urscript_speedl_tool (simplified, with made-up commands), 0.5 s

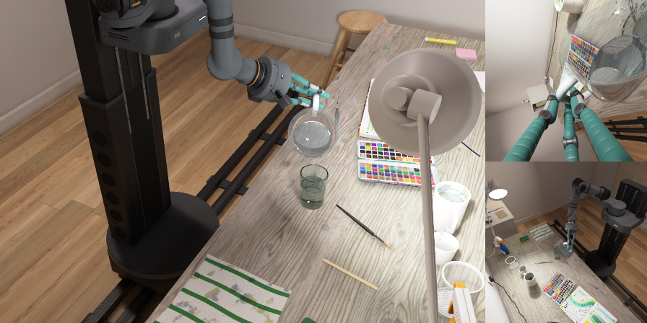R 197 681 1120, 80 50 32, -17 71 -69, 22. Base. Camera 1674, 0 62 78, 100 0 0

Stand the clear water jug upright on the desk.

speedl(in_tool([0.099, 0.058, -0.177, -0.24, 0.02, -0.29]), a=5)
rq_move(254)
set_base([0.000, 0.000, 0.000])
